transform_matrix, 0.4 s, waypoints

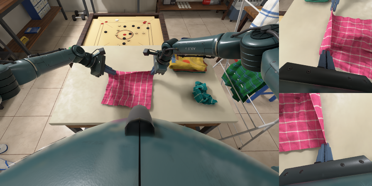R 611 -75 829, 23 27 -94, 97 2 24, 2. L 607 147 831, 19 -64 -74, -97 -1 -23, 2. Base. Head 0 55. Camera 101 0 1353, 57 0 -82, 0 -100 0
right matrix: -0.078 0.971 0.228 0.611 0.964 0.016 0.265 -0.075 0.254 0.240 -0.937 0.829; gripper: 0.002
left matrix: -0.144 -0.972 0.185 0.607 -0.767 -0.009 -0.642 0.147 0.626 -0.234 -0.744 0.831; gripper: 0.002
base: 0.000 0.000 0.000
head: 0.001 0.961

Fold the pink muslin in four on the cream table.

right matrix: -0.078 0.945 0.319 0.590 0.971 -0.001 0.239 -0.072 0.226 0.328 -0.917 0.855; gripper: 0.000
left matrix: -0.196 -0.955 0.224 0.596 -0.775 0.011 -0.632 0.151 0.601 -0.297 -0.742 0.860; gripper: 0.000
